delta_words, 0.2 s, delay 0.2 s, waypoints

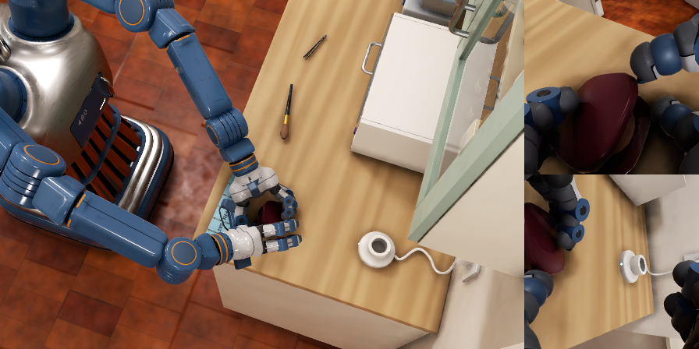R 39 1159 346, 82 43 38, 54 -80 -27, 90, tips 0 -57 116, 15 56 118, -15 56 118. L 31 1235 402, 42 53 -74, -90 14 -41, 64, tips 0 42 115, 14 -34 116, -17 -55 117. Camera 2059, 1 93 38, 100 -1 0

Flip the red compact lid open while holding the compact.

R left 2 near 4 tipaway 0 open 1t500500501i500500499m500500499 L right 4 up 4 away 2 tipaway 0 open 27t500517500i501482501m502492500
